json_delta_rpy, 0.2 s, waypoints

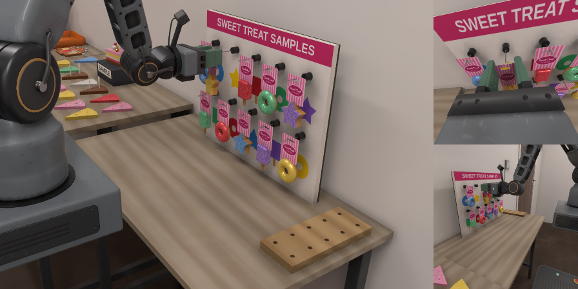R 558 204 280, 100 1 -2, 1 -100 3, 33. Camera -63 -700 571, 52 73 -43, 82 -57 3

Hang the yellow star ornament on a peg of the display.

{"arm": {"position": {"x": 6.1, "y": -0.3, "z": 1.4}, "rotation": {"roll": 1.2, "pitch": -2.0, "yaw": -1.0}, "grip": 0.31}}
